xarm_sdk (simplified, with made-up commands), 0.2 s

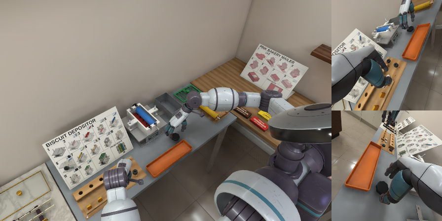R 613 -96 922, 0 -1 -100, 22 98 -1, 72, tips 21 12 153, 34 105 155, 9 105 155. L 524 332 993, 1 0 -100, -79 61 0, 11, tips 21 -36 153, 23 -80 155, 9 -54 93. Base. Camera 27 564 2052, 50 -47 -73, -66 -75 4
right.set_servo_cartesian([613.3, -95.5, 922.3, -179.4, -0.1, 167.4])
right.set_gripper_position(517)
right.move_thumb(20.9, 11.8, 153.3)
right.move_index(34.0, 104.7, 155.0)
right.move_middle(9.1, 104.6, 154.8)
left.set_servo_cartesian([523.7, 331.6, 993.1, -179.7, 0.1, -127.7])
left.set_gripper_position(77)
left.move_thumb(21.5, -35.9, 153.5)
left.move_index(23.2, -79.8, 154.6)
left.move_middle(8.7, -54.4, 93.3)
base.move(0.0, 0.0, 0.0)

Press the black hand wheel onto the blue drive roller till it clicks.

right.set_servo_cartesian([612.3, -95.9, 918.9, -179.4, 0.0, 167.4])
right.move_thumb(21.0, 12.6, 152.8)
right.move_index(34.1, 105.1, 155.0)
right.move_middle(9.1, 104.4, 154.8)
left.set_servo_cartesian([523.1, 331.4, 993.4, -179.7, 0.1, -127.7])
left.set_gripper_position(80)
left.move_thumb(20.8, -35.7, 152.9)
left.move_index(22.6, -80.1, 154.6)
left.move_middle(8.7, -54.4, 93.4)
base.move(-0.2, -0.2, 0.0)
